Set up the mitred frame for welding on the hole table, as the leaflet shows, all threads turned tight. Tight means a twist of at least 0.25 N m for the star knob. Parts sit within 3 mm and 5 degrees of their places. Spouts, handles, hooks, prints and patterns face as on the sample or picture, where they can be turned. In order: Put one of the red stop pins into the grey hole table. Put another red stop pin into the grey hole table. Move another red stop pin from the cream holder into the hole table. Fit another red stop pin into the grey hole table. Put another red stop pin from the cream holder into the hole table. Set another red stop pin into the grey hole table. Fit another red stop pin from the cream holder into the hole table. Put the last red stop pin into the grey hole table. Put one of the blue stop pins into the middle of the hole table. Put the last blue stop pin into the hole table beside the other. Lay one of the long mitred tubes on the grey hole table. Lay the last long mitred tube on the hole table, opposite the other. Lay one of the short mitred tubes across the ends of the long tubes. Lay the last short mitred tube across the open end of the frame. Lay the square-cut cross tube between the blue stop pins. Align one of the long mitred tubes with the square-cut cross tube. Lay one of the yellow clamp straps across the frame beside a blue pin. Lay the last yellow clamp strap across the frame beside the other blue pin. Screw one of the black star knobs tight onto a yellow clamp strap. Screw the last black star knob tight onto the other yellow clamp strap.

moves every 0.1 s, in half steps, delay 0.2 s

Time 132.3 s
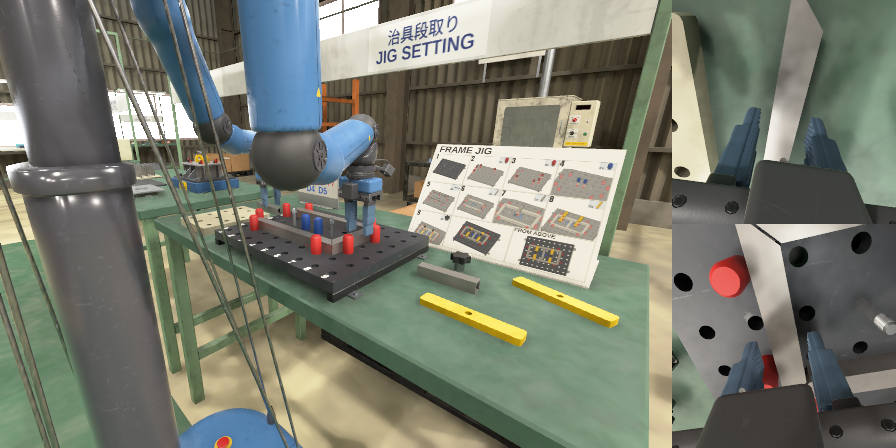C517 R514560431501600502430500572042e483510357 L438574548500600500577500563042e417500472

R522480482499582501500 L500510500
R522490482499584501500
R522498482500584500500
R522500482499584499500
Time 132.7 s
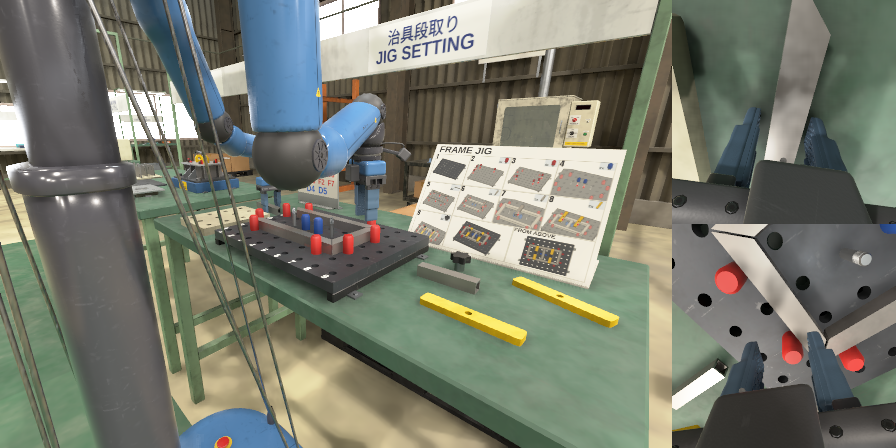C517 R518552428501600501473499596042e484510357 L438579548500600500577500563042e417499474

R522500482499584499500
R522500482500584500500
R522500482500586500500
R522498482500584500500
